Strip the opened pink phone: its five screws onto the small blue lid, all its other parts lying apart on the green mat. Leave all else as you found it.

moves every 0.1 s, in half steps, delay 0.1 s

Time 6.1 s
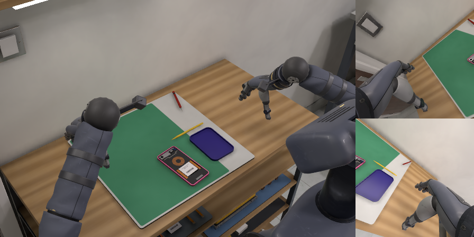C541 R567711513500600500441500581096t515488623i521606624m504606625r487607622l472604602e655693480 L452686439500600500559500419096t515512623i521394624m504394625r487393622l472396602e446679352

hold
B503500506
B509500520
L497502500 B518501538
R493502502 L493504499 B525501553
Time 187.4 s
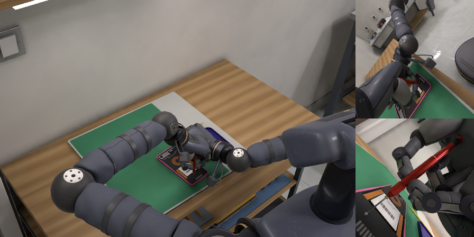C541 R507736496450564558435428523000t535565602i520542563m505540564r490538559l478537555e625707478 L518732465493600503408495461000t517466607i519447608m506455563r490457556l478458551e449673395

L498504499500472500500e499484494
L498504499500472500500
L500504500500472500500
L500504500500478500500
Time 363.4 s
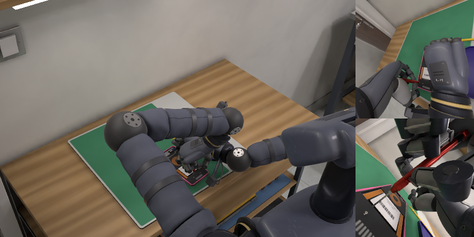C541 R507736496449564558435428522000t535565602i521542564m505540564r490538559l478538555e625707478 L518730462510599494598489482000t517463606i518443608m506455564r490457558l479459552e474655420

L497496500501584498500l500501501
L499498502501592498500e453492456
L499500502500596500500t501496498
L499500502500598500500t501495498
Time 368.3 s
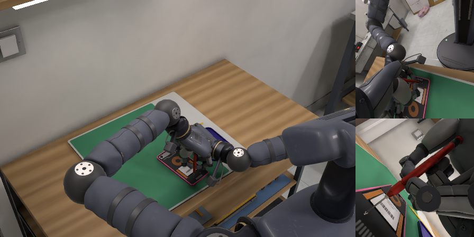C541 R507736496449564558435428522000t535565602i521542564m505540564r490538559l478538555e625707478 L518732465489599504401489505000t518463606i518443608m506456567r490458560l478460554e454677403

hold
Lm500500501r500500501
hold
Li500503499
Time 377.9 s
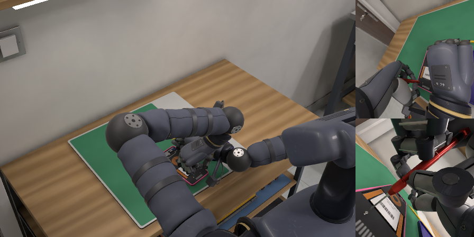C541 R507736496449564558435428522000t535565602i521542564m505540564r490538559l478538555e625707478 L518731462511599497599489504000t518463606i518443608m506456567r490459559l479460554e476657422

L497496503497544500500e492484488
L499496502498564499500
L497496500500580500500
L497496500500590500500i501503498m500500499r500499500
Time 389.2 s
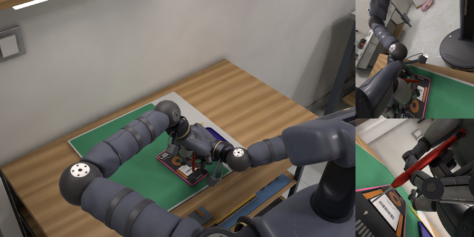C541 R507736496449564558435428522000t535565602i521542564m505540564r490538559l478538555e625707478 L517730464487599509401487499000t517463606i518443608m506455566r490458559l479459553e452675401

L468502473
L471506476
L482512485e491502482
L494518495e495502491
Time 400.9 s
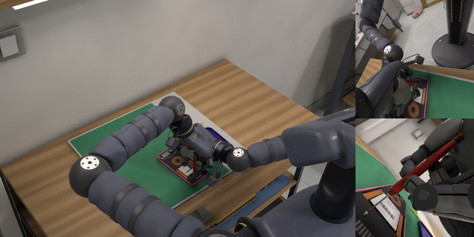C541 R507736496449564558435428522000t535565602i521542564m505540564r490538559l478538555e625707478 L518732464484599501402484512000t518463606i518443608m506455563r490457556l478458551e456676407

hold
L500500500500496500500e500494500
Le500494500
hold
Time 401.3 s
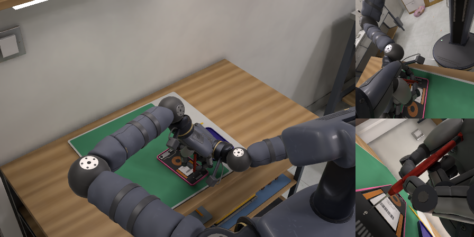C541 R507736496449564558435428522000t535565602i521542564m505540564r490538559l478538555e625707478 L518732464484599500402484509000t518463606i518443608m506455563r490457556l478458551e456675406

hold
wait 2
L501500498
hold
hold
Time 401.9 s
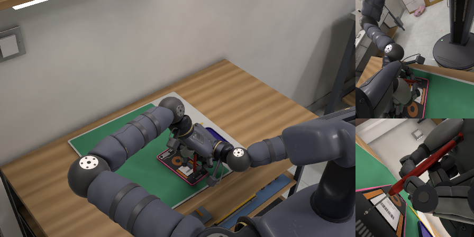C541 R507736496449564558435428522000t535565602i521542564m505540564r490538559l478538555e625707478 L518732464484599501402484509000t518463606i518443608m506455563r490457556l478458551e456675406

hold
L500500500
L500502500500498500500
hold
L500502500500498500500
L500502500500496500500
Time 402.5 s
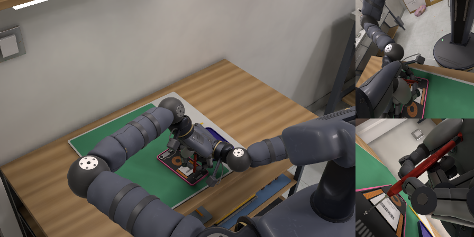C541 R507736496449564558435428522000t535565602i521542564m505540564r490538559l478538555e625707478 L518732464484599500402484508000t518463606i518443608m506455563r490457556l478458551e455675406

L501504498
hold
hold
Lt500493497m500500499
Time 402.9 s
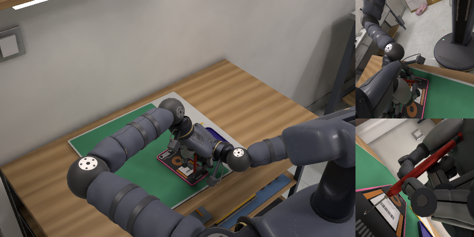C541 R507736496449564558435427522000t535565602i521542564m505540564r490538559l478538555e625707478 L518732464485599501401485506000t518463606i518443608m506455563r490457556l478458551e455675406

hold
hold
hold
L500500500
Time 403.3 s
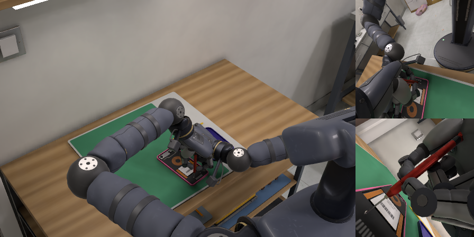C541 R507736496449564558435427522000t535565602i521542564m505540564r490538559l478538555e625707478 L518732464485599500401485506000t518464607i518443608m506455563r490457556l478458551e455675406

R502500501500502500500 L500496500
R512500505500510500500 L500494500
R521500507500516500500 L500494500
R526500509501518498500 L500494500500504500500
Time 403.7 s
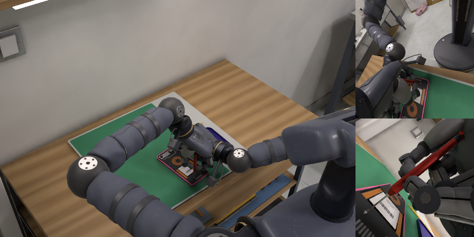C541 R508736497452564560436427525000t535565602i521542564m505540564r490538559l478538555e626707478 L518732464485599500401485506000t518463607i518443608m506455563r490457556l478458551e455675406

R526500509500518500500 L500496500500508500500
R525500508500516500500 L500498500500510500500
R521500507500514500500 L500498500500512500500
R516500506500512500500 L500498500500504500500
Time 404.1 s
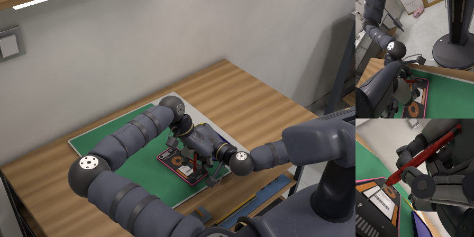C541 R514736499460564566440428533000t535565602i521542564m505540564r490538559l478538555e627709477 L518731464485599501402484512000t518463607i518443608m506455563r490457556l478458551e456675406

R512500505500508500500 L500500500500496500500
R506498502500504500500 L500500500500492500500
L501500498500492500500
hold
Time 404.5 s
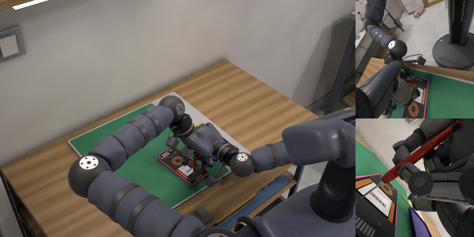C541 R516736500463564568441428536000t535565602i521542564m505540564r490538559l478538555e627710476 L518731464485599501402485510000t518463607i518443608m506455563r490457556l478458551e456675406

L500500500
hold
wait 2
L500500500500508500500
L499502502502516501500
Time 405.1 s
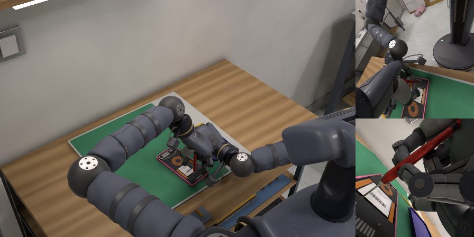C541 R516736500463564568441428536000t535565602i521542564m505540564r490538559l478538555e627710476 L518731464484599501402484509000t518463607i518443608m506455563r490457556l478458551e455675406

hold
L500502500500500500500e502494501
Re496494505 L498502499500496500500
L498500499500494500500
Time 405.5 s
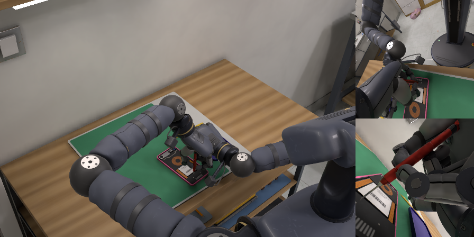C541 R516736500463564568441428536000t535565602i521542564m505540564r490538559l478538555e627710476 L518732464484599502402484515000t518463607i518443608m506455563r490457556l478458551e456675407

L500500500500494500500
L500502500500494500500
L500502500500494500500
hold
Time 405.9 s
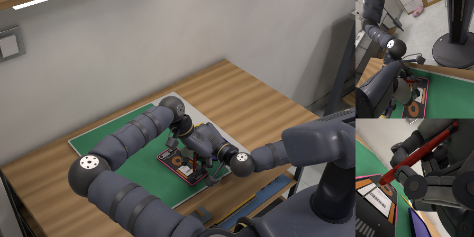C541 R516736500463564568441427536000t535565602i521542564m505540564r490538559l478538555e627709477 L517732464484599502402484511000t518463607i518443608m506455563r490457556l478458551e456675406

L501500498500498500500
hold
L500500500
hold
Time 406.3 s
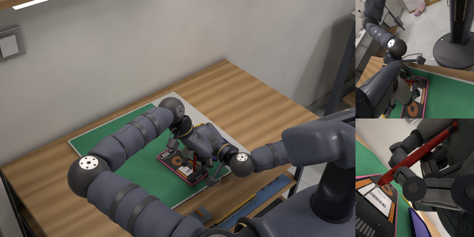C541 R516736500463564568441428536000t535565602i521542564m505540564r490538559l478538555e627709477 L518732464484599501402484509000t518463607i518443608m506455563r490457556l478458551e455675406

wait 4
L500500500500498500500
L500502500
L501502498500498500500
L501502498500496500500
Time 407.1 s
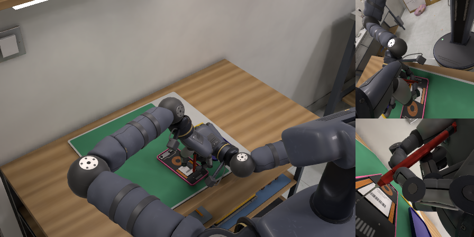C541 R516736500463564568441428536000t535565602i521542564m505540564r490538559l478538555e627709477 L517732464484599501402484508000t518463607i518443608m506455563r490457556l478458551e455675406

L500502500
L500502500500498500500
hold
hold
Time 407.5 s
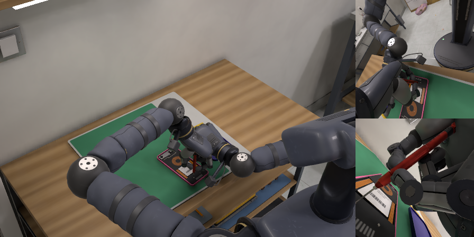C541 R516736500463564568441428536000t535565602i521542564m505540564r490538559l478538555e627709477 L518733464484599501401484506000t517464607i518443608m506455562r490457556l478458551e455675406

hold
hold
L498498499
L498496499
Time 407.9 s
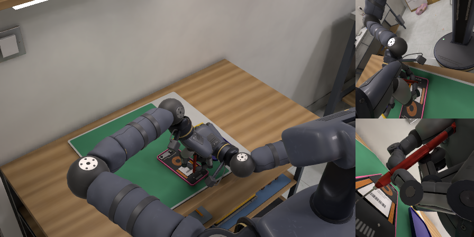C541 R516736500463564568441428536000t535565602i521542564m505540564r490538559l478538555e627709477 L518733464484599501401484506000t517464607i518443608m506455562r490457556l478458551e455675406

L500494500
L500494500
L500494500500502500500
L500494500500504500500
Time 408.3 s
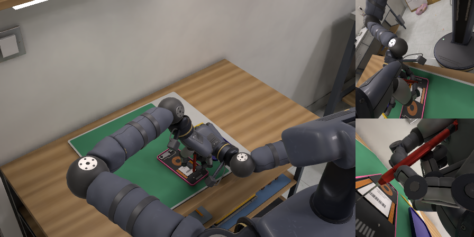C541 R516736500463564568441428536000t535565602i521542564m505540564r490538559l478538555e627709477 L517732464484599501401484506000t517464607i518443608m506455562r490457556l478458551e455675405

hold
hold
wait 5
R510500498500508500500
R518502497500516500500
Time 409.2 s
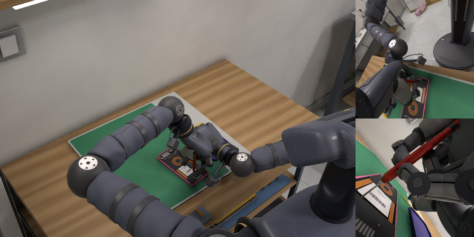C541 R516736500463564568441428536000t535565602i521542564m505540564r490538559l478538555e627709477 L517731464484599501402484507000t517464607i518443608m506455562r490457556l478458551e455675406

R520502498500518500500
R518498500501516498500
R514500499501512498500
R511502499500510500500
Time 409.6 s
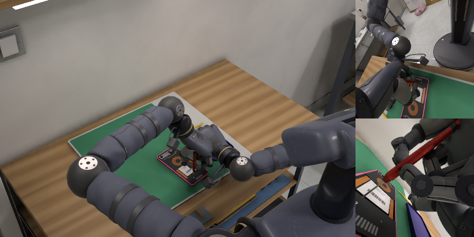C541 R521736500472564572446428543000t535565602i521542564m505540564r490538559l478538555e626712476 L517731464484599501402484507000t517464607i518443608m506455562r490457556l478458551e455675406

R506500499
hold
hold
hold
hold
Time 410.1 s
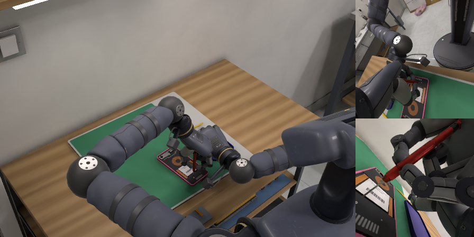C541 R522736500475564573448428545000t535565602i521542564m505540564r490538559l478538555e625713476 L517731464484599501402484507000t517464607i518443608m506455562r490457556l478458551e455675406

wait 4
L501500498498514499500
L503500497498526499500
L504502498498522499500
L502502501499512502500
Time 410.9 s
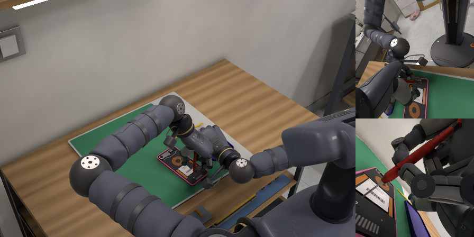C541 R522736500475564573448428545000t535565602i521542564m505540564r490538559l478538555e625713476 L518731464485599502403485519000t517464607i518443608m506455562r490457556l478458551e456675407

L500502500
L500502500500498500500
L500502500500494500500
L500500500500494500500
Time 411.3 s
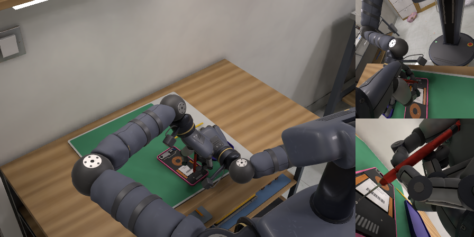C541 R522736500475564573448428545000t535565602i521542564m505540564r490538559l478538555e625713476 L518732464485599502403485521000t517464607i518443608m506455562r490457556l478458551e457676408

L500500500500494500500
L500500500500494500500e497490495
L501500498500496500500e497490495
L500498500500496500500e498500499
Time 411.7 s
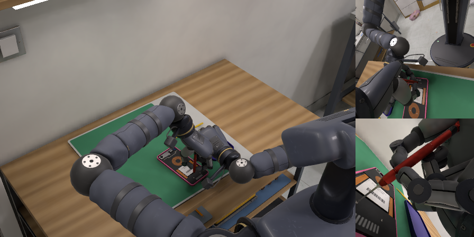C541 R522736500475564573448428545000t535565602i521542564m505540564r490538559l478538555e625713476 L518732464484599501403484517000t517464607i518443608m506455562r490457556l478458551e457675408

Le498504499
hold
hold
hold
